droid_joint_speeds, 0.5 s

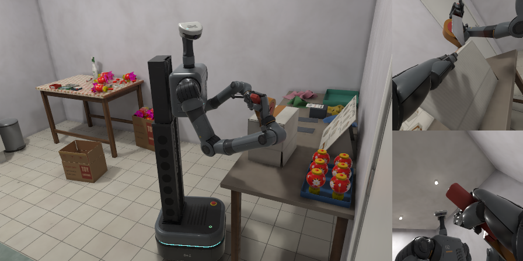R joints 18 5 39 101 164 -105 29, 349 -300 424, -87 41 26, 41 32 85, 0, tips 18 48 118, 24 39 78, 6 34 77, -11 21 71. L joints -7 22 -14 144 56 -70 -26, 415 50 188, 20 -41 -89, -39 80 -46, 28, tips 58 -103 74, 33 -143 96, 6 -153 101, -22 -144 97. Torso joints 634. Base. Camera 326 -1570 820, -15 90 -40, 99 14 -5

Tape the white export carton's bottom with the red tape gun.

[0.19, -0.35, 0.15, 0.02, -0.01, 0.02, 0.09, 0.99, 0.000, 0.002, 0.001, 0.000, 0.000, 0.000, 0.000, 0.003, -0.001, 0.000, -0.002, -0.004, 0.00, 0.00, 0.00, 0.00, 0.00, 0.00, 0.00, 0.87, 0.000, 0.000, 0.000, 0.000, 0.000, 0.000, 0.000, 0.000, 0.000, 0.000, 0.000, 0.000, 0.001, 0.000, 0.000, 0.000]
